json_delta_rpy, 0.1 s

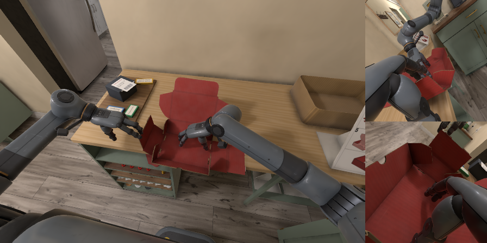R 481 41 829, -1 0 -100, 5 100 0, 94, tips 17 -8 123, 29 102 125, 6 102 125, -13 41 67. L 413 296 918, 5 -33 -94, -14 93 -34, 96, tips 17 13 122, 29 -106 123, 6 -104 125, -13 -40 67. Base. Head 12 50. Camera 124 15 1409, 63 13 -77, 21 -98 0

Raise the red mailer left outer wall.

{"right": {"position": {"x": 10.7, "y": 9.3, "z": -1.0}, "rotation": {"roll": 0.0, "pitch": 0.0, "yaw": 2.0}}}
